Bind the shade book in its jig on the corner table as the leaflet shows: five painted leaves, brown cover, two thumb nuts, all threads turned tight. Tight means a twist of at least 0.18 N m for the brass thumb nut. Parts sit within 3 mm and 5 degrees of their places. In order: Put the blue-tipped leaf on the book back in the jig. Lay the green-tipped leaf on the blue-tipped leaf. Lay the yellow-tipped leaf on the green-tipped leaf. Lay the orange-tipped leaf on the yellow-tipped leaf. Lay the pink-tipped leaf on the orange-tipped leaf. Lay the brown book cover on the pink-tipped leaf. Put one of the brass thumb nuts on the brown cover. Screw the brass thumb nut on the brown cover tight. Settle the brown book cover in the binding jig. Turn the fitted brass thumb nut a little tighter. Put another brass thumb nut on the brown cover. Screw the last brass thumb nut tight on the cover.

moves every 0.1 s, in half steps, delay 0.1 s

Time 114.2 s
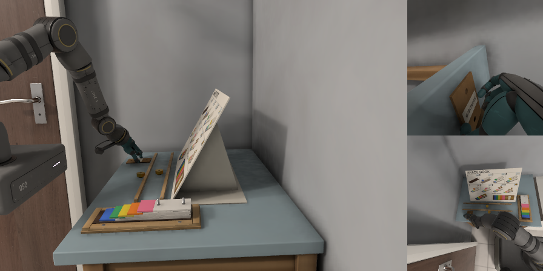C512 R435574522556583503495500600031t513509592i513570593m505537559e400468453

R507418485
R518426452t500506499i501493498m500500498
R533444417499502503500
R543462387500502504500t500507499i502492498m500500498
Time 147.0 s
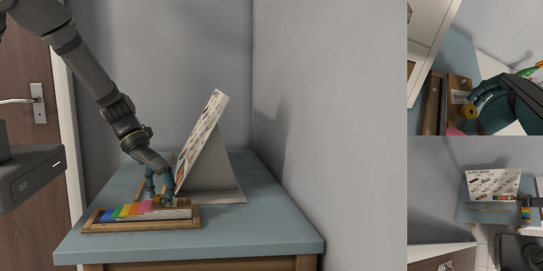C512 R471563404500600500590500456033t513515605i521561606m505561605e411455378

R498500501500364500500
R497498499502364499500
R497498499500362500500
R499498496500362500500t500501500
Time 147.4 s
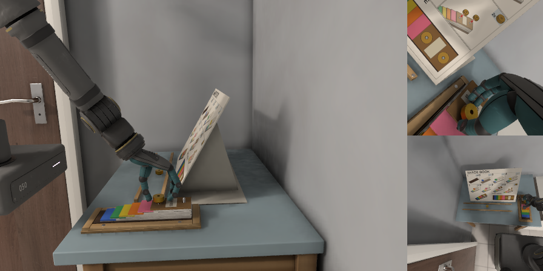C512 R471562405501600500594499533033t513516605i520562606m505561605e404455370

R499500496500362500500e512542457
R500500496501364502500
R499500498501364502500
R501500497501364502500
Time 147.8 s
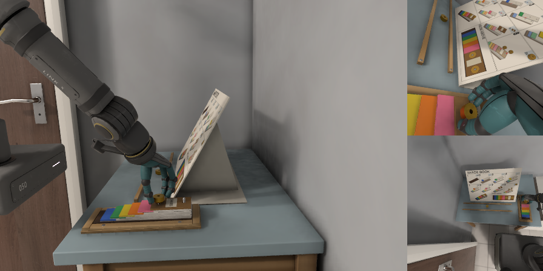C512 R471562405501600500543500591032t513517605i520562606m505561605e407462364

R500500496500364500500
R500500496500364500500
R499500498500366500500
R500500500498366501500
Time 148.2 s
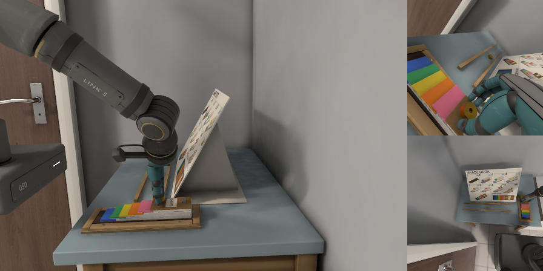C512 R471562404501600501466500594032t513517605i520562606m505561605e418473366

R502500499498372501500
R502498499498408501500
R502498499499450503500
hold
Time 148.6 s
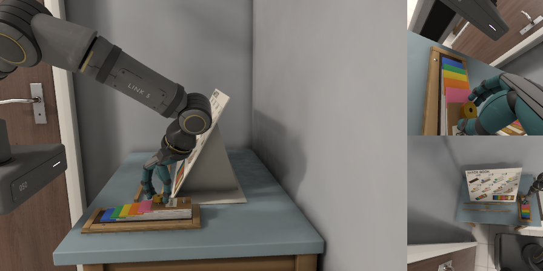C512 R471562404500600501419500559032t513517605i520562606m505561605e427479373

hold
R500500500
Rt500503500i500496500m500497500
Rt500506500i500494500m500495500
Ri500494500m500495500
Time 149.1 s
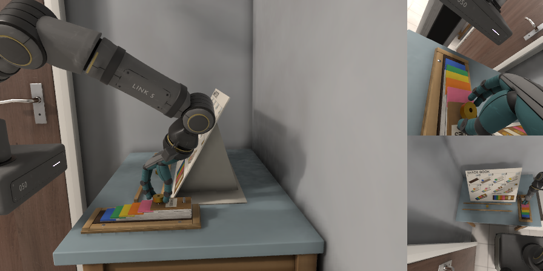C512 R471562404500600500419500558029t513518605i520560606m505560605e427480373

Rt500505500i500493500m500495500
Rt499500500i500493500m500495500
Ri500498500m500495500
Rt500505499i500497499m500499499
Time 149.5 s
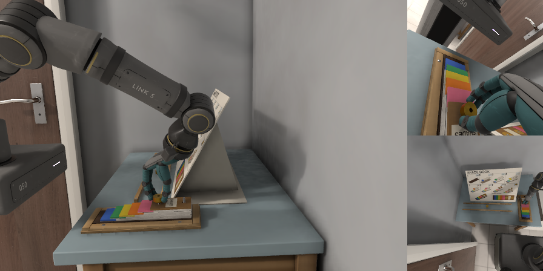C512 R470562404500600500419500558021t513521605i520554606m505554606e427480373

Rt501512497i499495498m500497498
Rt502516495i499493497m500496497
Rt501512497i499494498m500496498
R500498500500508500500i499493498m500495498
R500500500499548498500
R500500500499594498500
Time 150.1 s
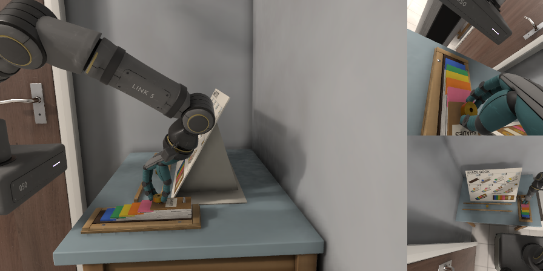C512 R471563404500600500422500563019t513523604i521554606m505555605e426479373

R500500500500632500500
R500500500502646499500t502512497m500494498
R502498499502650499500t503514496i498492498m500493498
R502498499502650499500t503516496
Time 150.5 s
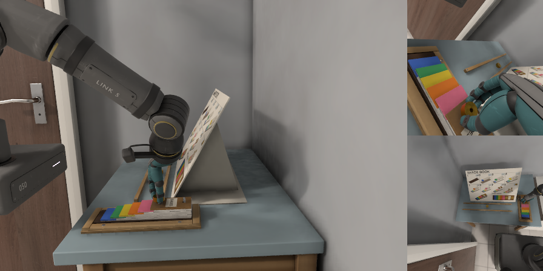C512 R471563404501600499489501599018t513523604i521553606m506554605e415470364

R502500499502650499500
R502500499502650499500i498491497
R501500497502650499500
R501500497500650500500
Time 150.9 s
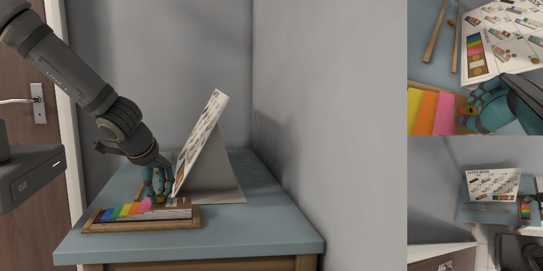C512 R471563404500600500569500572018t513522605i520553606m506554605e404459365

R501500497500650500500
R501500497500650500500e524472564
R501500497500648500500
R501500497500648500500e555508556
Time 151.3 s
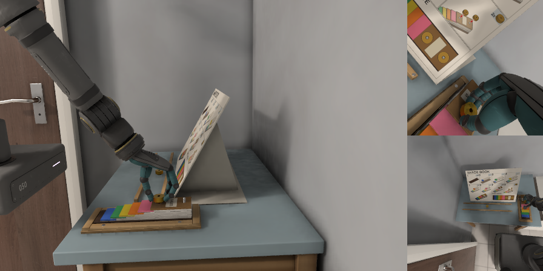C512 R471563404500600501600500493018t513523605i520553606m506554605e406453374

R499500498498648501500
R499500498498650501500e574542543
R498500501498650501500
R498502501498642501500
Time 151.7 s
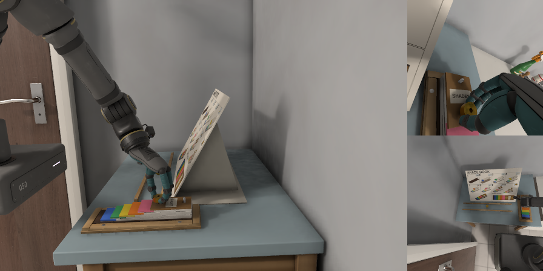C512 R471562404501600501559500419018t513523605i520553606m506554605e418458382

R497502503499600503500
hold
R498500501500516500500
hold
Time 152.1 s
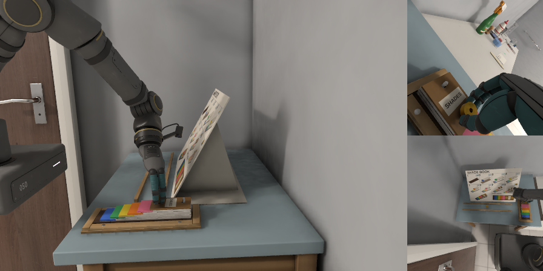C512 R471563404500600500519500402018t513523605i520553606m506554605e423464385

hold
hold
R502500499500494500500t501512496i499494498m499495498
R502500499500482500500t500504499i500498499m500498499
R502500499500444500500t500499500i500501500m500501500e477480483
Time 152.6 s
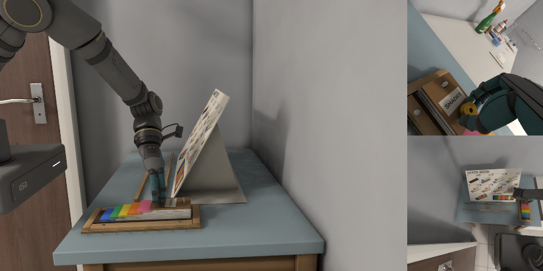C512 R471563404500600500520500402018t513523605i520553606m505554605e423463385

R502500499500402500500t500499500i500501500
R502498499500372500500t500498500i500502500m500502500
R500498500500360500500t500498500i500503500m500503500e430452462
R498498501500356500500t499495500i500507500m500506500
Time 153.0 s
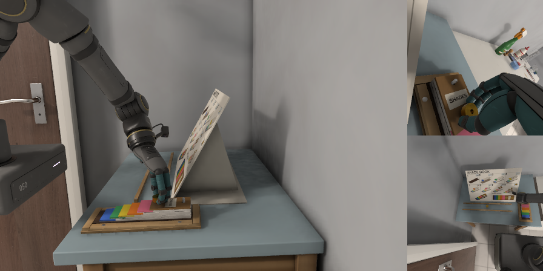C512 R471563404501600500568500426023t514520605i520555605m506556605e415457381

R498500501500356500500t498495500i500507500
R496500500500354500500t499497500e442490443
R496500500500356500500t499500500
R496500500500356500500
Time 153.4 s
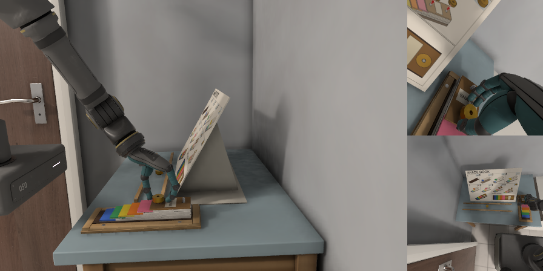C512 R471563405500600500600500500033t513516605i520562605m506561605e405454373

R497500499500356500500
R499500498500356500500e509548450
R499500496500356500500
R499500496500356500500
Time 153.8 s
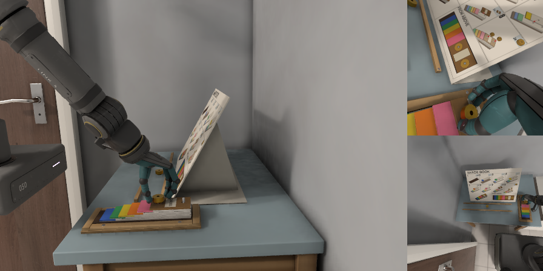C512 R471563405500600500567500574032t513517605i520562605m506561605e405460364

R499500496500356500500
R499500496501356502500
R500500496499356503500
R501500497498356501500
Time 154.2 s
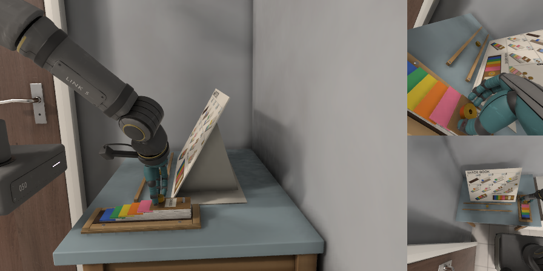C512 R470563405501600500491500600032t513517605i520562605m506561605e415472364

R501500497498364501500
R500500500498402501500
R500500500499446503500
hold
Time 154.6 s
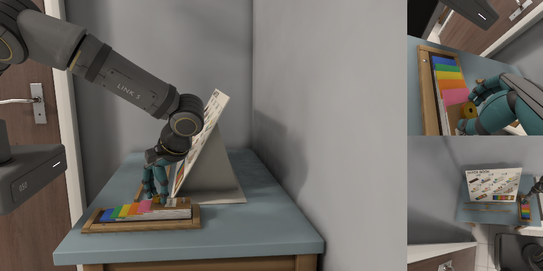C512 R470563404501600500428501570032t513517605i520562605m506561605e425479371

hold
hold
Rt500505500i500497500m500497500
Rt500507500i500494500m500495500
hold
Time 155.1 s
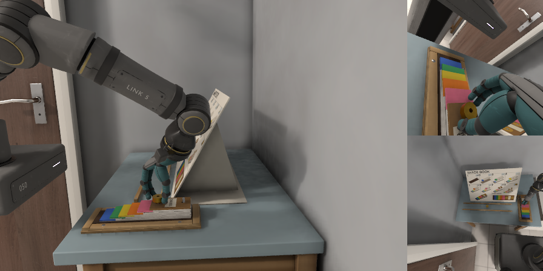C512 R470563404500600500425500566029t513519605i520561605m506560605e425479371

Ri500494500m500495500
Rt500500499i500494500m500495500
Ri500494500m500495500
Rt500503499i499499499m500500499
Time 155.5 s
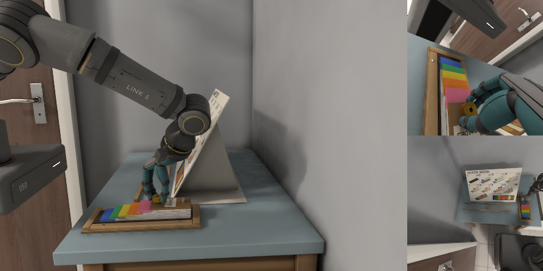C512 R470563404500600500425500567021t513520605i520554606m506554605e425479371

Rt501511498i499498499m500499499
Rt501517496i499496498m500497498
Rt502518495i499493498m499494498
R500498500500508500500i499492498m499493498
R500498500500548500500
R500498500500594500500t502515496
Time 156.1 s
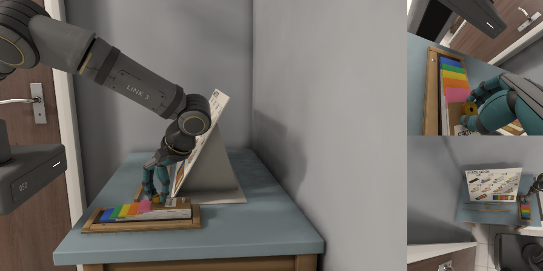C512 R470563404500600500427500568018t512524604i520555605m505554605e425479370

R500498500502630499500
R500498500502644499500
R500498500502648499500
R502498499500648500500
